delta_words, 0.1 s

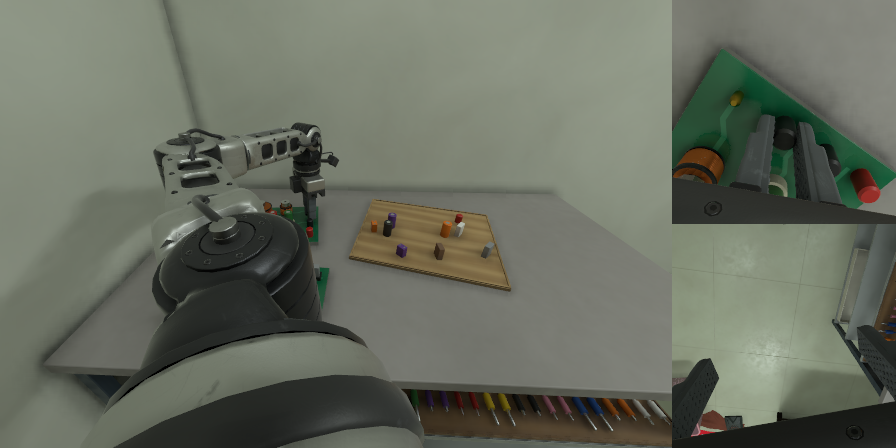R 358 34 -178, 0 100 0, -31 0 95, 110. L -72 376 629, 0 100 1, 45 1 -89, 17. Base. Head 72 33. Camera 407, 0 55 84, 100 0 0

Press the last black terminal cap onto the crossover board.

R up 1 away 2 tipaway 0 L down 1 tipnear 1 open 13 B500500500
